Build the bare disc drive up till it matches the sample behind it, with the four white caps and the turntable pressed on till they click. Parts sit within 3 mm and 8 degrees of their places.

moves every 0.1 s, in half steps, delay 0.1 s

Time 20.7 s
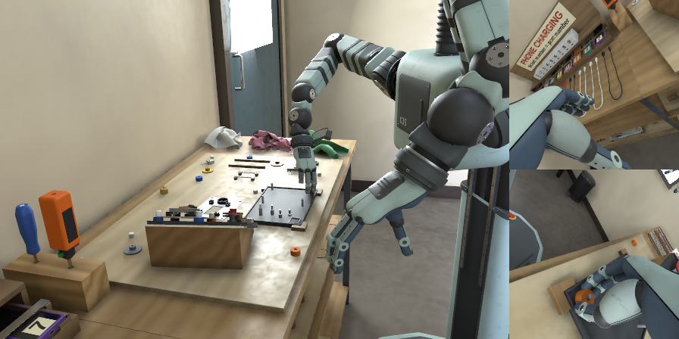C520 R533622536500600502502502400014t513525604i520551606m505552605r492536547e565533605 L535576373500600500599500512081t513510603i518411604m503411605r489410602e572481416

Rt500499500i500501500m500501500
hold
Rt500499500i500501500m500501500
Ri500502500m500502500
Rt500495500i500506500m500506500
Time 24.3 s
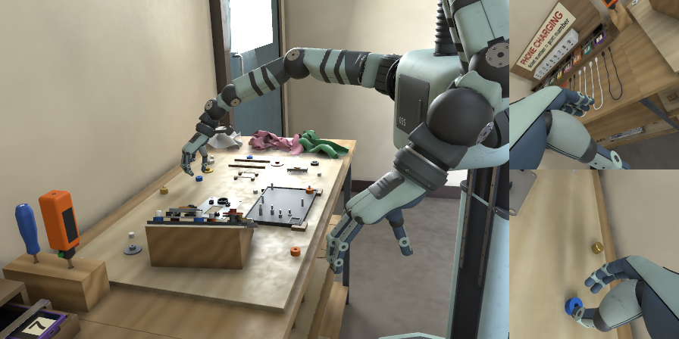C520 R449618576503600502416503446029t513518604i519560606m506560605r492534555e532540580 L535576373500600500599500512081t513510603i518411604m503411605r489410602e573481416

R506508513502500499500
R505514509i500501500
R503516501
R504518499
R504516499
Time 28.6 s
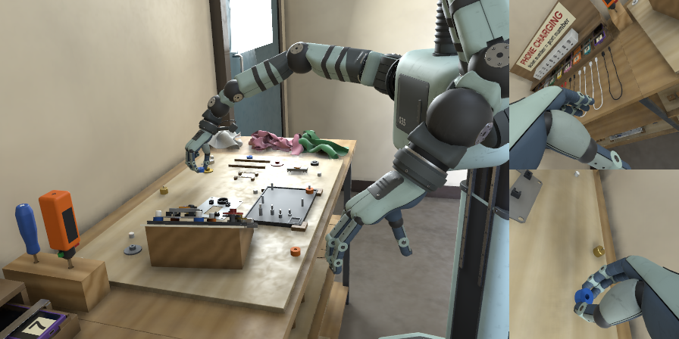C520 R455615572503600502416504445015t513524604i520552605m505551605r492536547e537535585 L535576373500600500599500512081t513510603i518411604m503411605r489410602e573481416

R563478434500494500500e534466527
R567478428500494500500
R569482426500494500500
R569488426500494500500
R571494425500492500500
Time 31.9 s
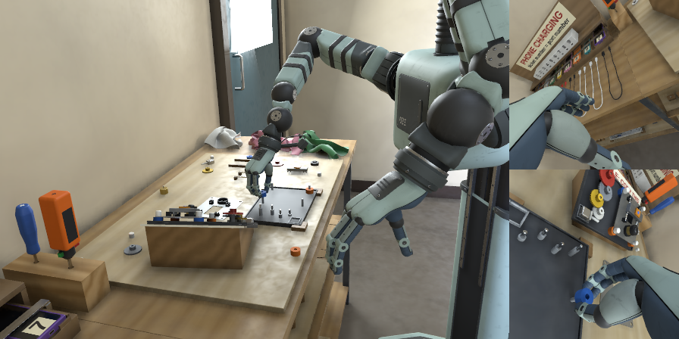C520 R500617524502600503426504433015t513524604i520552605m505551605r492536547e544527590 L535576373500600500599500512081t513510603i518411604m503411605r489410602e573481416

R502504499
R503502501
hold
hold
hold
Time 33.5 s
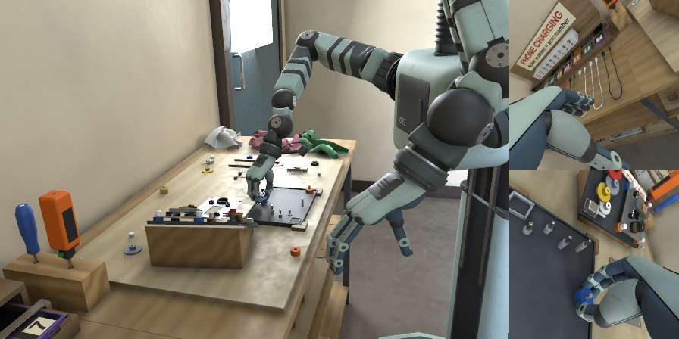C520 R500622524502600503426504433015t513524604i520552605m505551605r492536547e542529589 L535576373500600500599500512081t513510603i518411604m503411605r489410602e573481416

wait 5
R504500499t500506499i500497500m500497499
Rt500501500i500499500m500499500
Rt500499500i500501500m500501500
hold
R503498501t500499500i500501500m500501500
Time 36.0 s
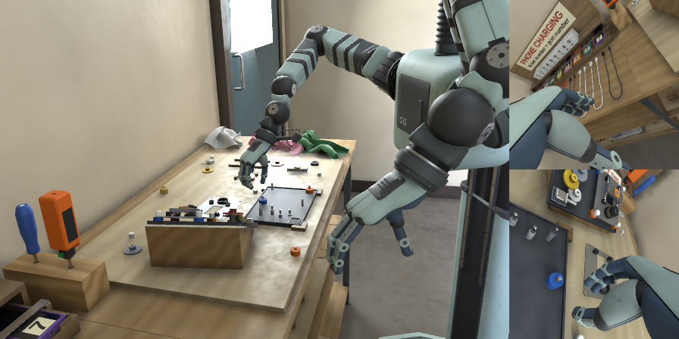C520 R494613536502600502413503451029t512518605i520560606m505561605r492533555e551526595 L535576373500600500599500512081t513510603i518411604m503411605r489410602e573481416

R464498572500538500500e515512514
R467500574500538500500e511506509
R466498572500538500500e506504505
R466498572500538500500
R464498572500538500500
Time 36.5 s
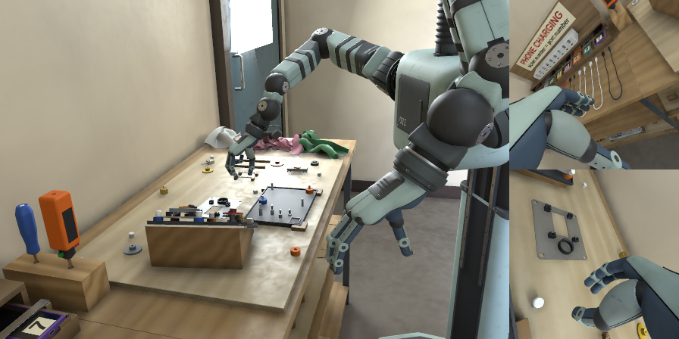C520 R484613556503600500401503485029t512518605i520560606m505560605r492533555e554529598 L535576373500600500599500512081t513510603i518411604m503411605r489410602e573481416

R464500572500538500500
R466498570501538502500
R466498572503538501500
R467498574500538500500
R466500572500538500500
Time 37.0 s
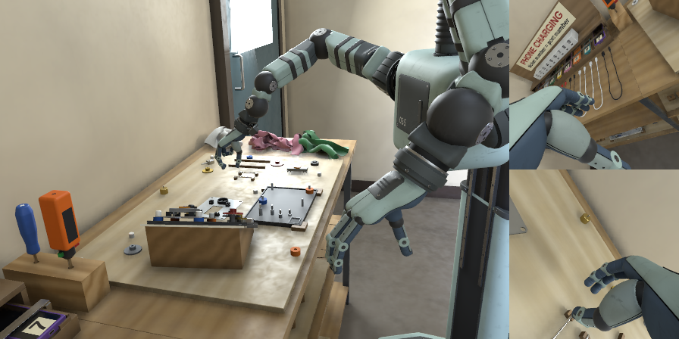C520 R474613576503600499402503520029t512518605i520560606m505560605r492533555e551528596 L535576373500600500599500512081t513510603i518411604m503411605r489410602e573481416

R466502572500538500500
R466504570500536500500
R466504570500538500500
R466504570501538502500
R466506572501538502500
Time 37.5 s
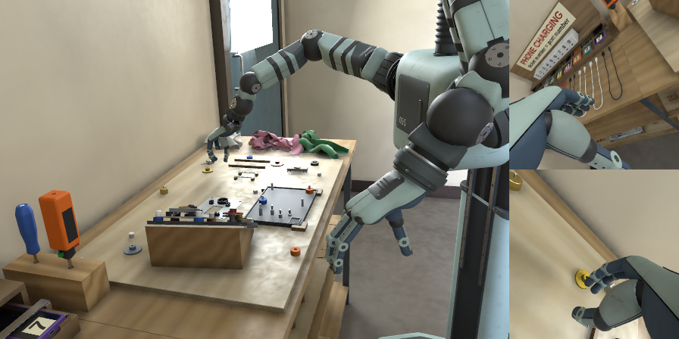C520 R465615595503600497415504553029t512518605i520560606m505560605r492533555e543530590 L535576373500600500599500512081t513510603i518411604m503411605r489410602e573481416

R466508572502538499500
R470506564502534499500
R475504552500528500500
R482504541501522502500
R488506529501516502500
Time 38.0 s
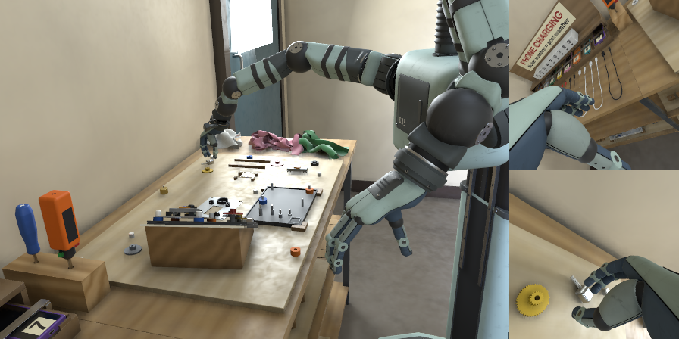C520 R456617612502600497435504576029t512518605i520560606m505560605r492533555e532538579 L535576373500600500599500512081t513510603i518411604m503411605r489410602e573481416

R495504516
R500500506502504499500
hold
hold
hold
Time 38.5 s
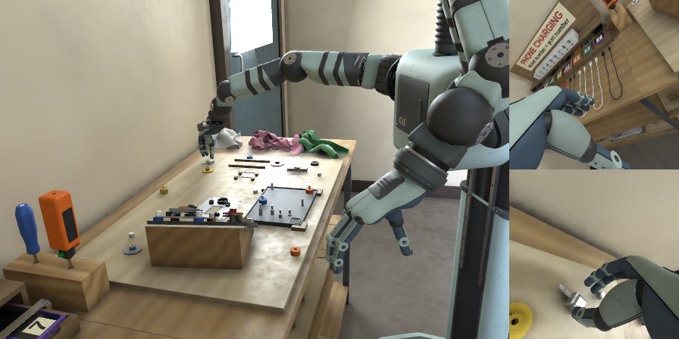C520 R454618615502600497440503580029t512518605i520560606m505560605r492533555e530542576 L535576373500600500599500512081t513510603i518411604m503411605r489410602e573481416

hold
R508502504500498500500t500499500i500501500m500501500
R511506509
R509510508
R504514501
R501516497
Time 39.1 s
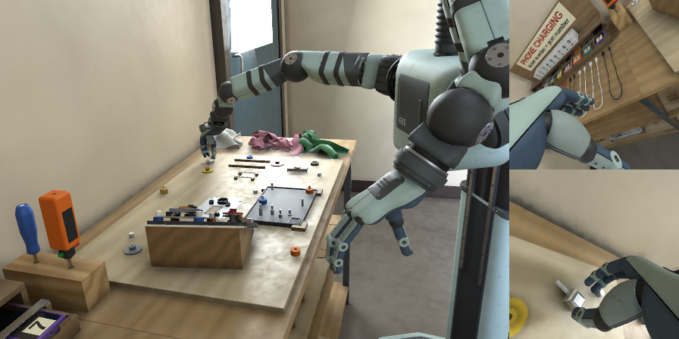C520 R456620617502600497440504580031t512518605i520561606m505561605r492533555e530543578 L535576373500600500599500512081t513510603i518411604m503411605r489410602e573481416

R501516497
R503514497
R504508499
hold
hold
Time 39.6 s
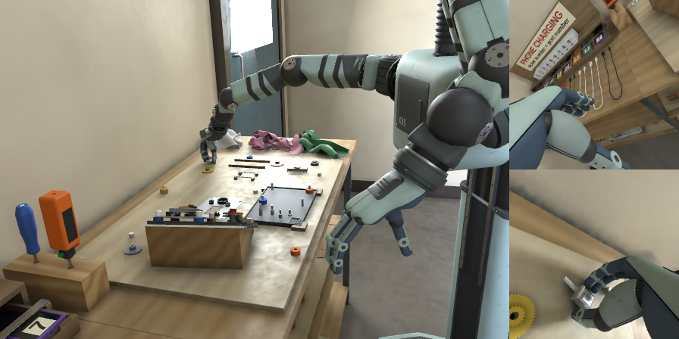C520 R456624617502600497440504580031t512518605i520561606m505561605r492533555e530545577 L535576373500600500599500512081t513510603i518411604m503411605r489410602e573481416

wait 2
R502498499t501502500i500496500m500498500
Rt501506500i500493500m500495500
Rm500495500
Rt500505500i500493499m500495500
Rt500505500i500492499m500495500
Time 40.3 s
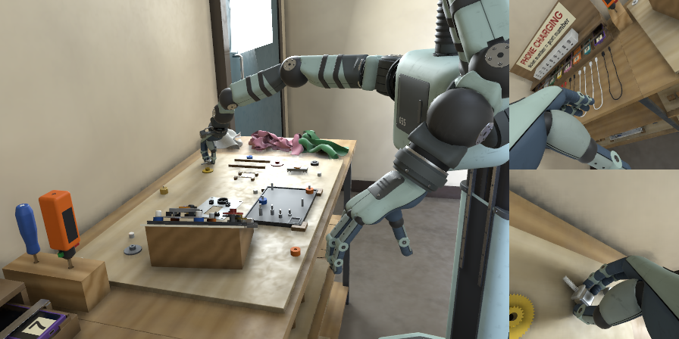C520 R455624617502600497440503580020t513523605i520554606m505556605r492533555e530545577 L535576373500600500599500512081t513510603i518411604m503411605r489410602e573481416

Rm500495500
R504498499t500499500i500499500m500495500
Rt500505499i499498499m500499499
Rt501510497i499496498m500498498r500501498
Rt501515496i499494498m500496498r500500497
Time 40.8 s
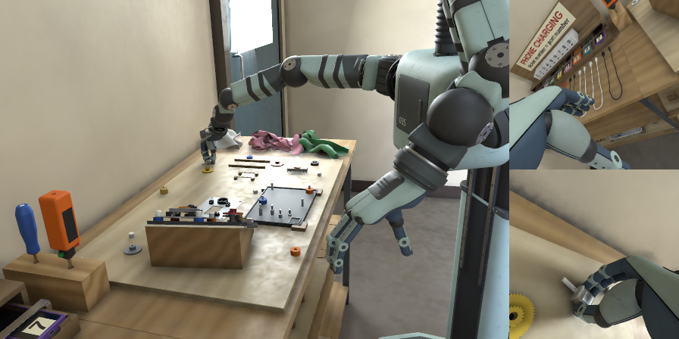C520 R456624617502600497440504580017t513523605i520552605m506553605r492534555e530545577 L535576373500600500599500512081t513510603i518411604m503411605r489410602e573481416

hold
R504490499m499495498r500500498
R504482499t502512497m499494498r500500498
R502476499i498493498r500500498
R501472497
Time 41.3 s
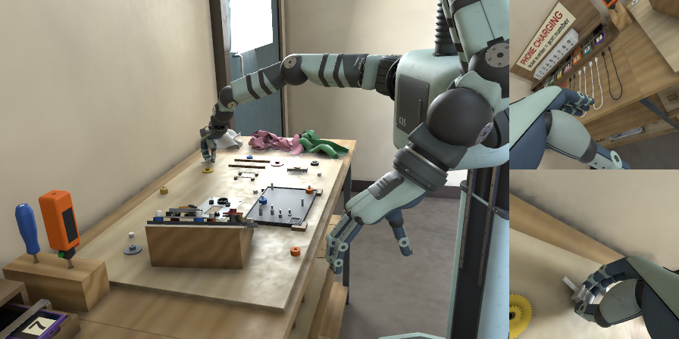C520 R456621617502600497440503580016t513524605i520552605m505553605r492534551e530543577 L535576373500600500599500512081t513510603i518411604m503411605r489410602e573481416

R503470497m500495498r500500498
R504472499
hold
R502494499t501512497r500501498
hold
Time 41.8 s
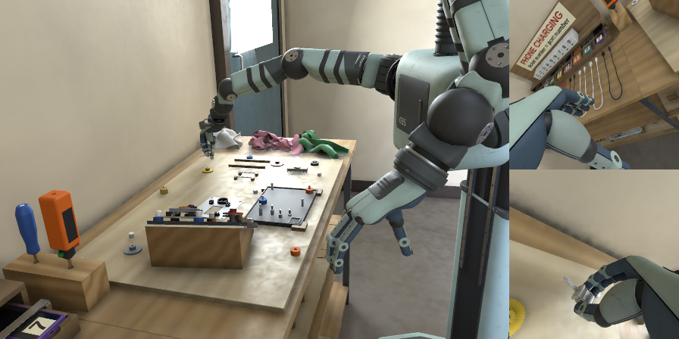C520 R456616617502600497440504580016t513524605i520552605m505553605r492534549e531540578 L535576373500600500599500512081t513510603i518411604m503411605r489410602e573481416

hold
hold
Rr500501499
R503496497
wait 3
R508496491500492500500
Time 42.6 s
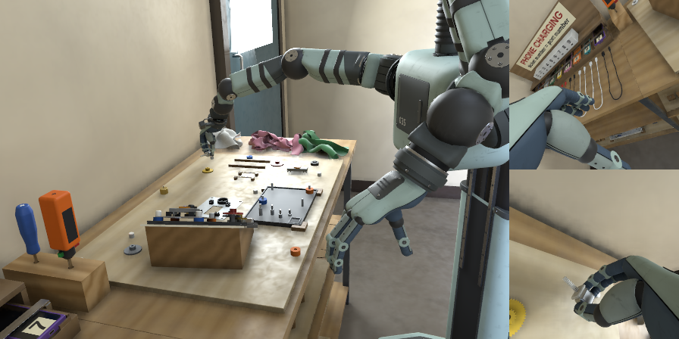C520 R456616617502600497440504580016t513524605i520552605m505553605r492536547e531540578 L535576373500600500599500512081t513510603i518411604m503411605r489410602e573481416

R513494481501484502500
R518492471501476502500e531480538
R522492464500468500500
R525490459500464500500t500512496r500501500
R525492454500462500500
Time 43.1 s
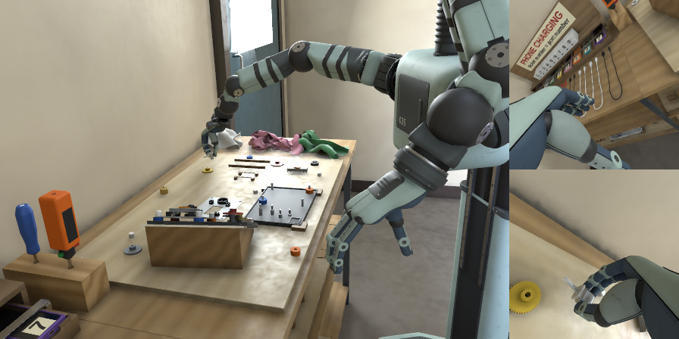C520 R459615610502600498424503565016t513524605i520552605m505553605r492536547e540534588 L535576373500600500599500512081t513510603i518411604m503411605r489410602e573481416

R523492455500462500500
R523492455500462500500
R525490454498462501500
R526492456498462501500
R524492457500462500500
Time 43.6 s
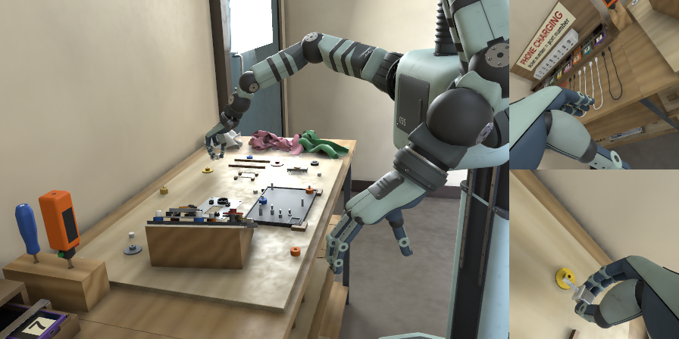C520 R465614598503600499406503535015t512524604i520552605m505553605r492536547e550531596 L535576373500600500599500512081t513510603i518411604m503411605r489410602e573481416

R526492456500462500500
R525492454500462500500
R526494456500462500500
R524494457500462500500
R524494457500462500500
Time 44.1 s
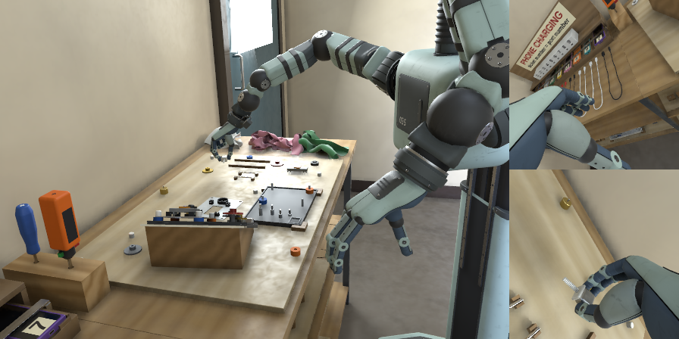C520 R472612586503600500400503500015t512524604i520552605m505553605r492536547e556530600 L535576373500600500599500512081t513510603i518411604m503411605r489410602e573481416

R523494455500462500500
R525494454500462500500
R526496456500462500500
R524494457500462500500
R524494457500462500500
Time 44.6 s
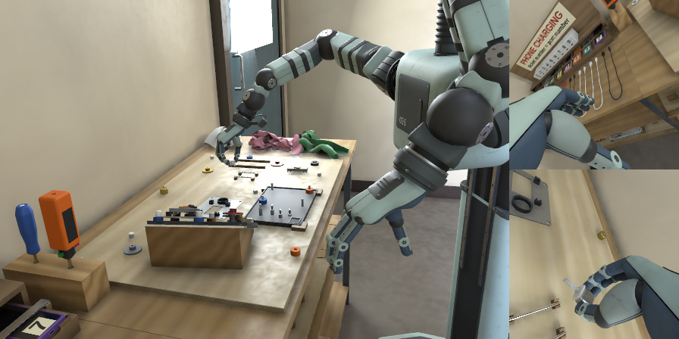C520 R478612574503600502407503465015t512524604i520552605m505553605r492536547e559530601 L535576373500600500599500512081t513510603i518411604m503411605r489410602e573481416

R526496456500462500500e500500500
R526498456500462500500e497500499
R526498456500462500500e492498496
R523498455500462500500
R523498455500462500500
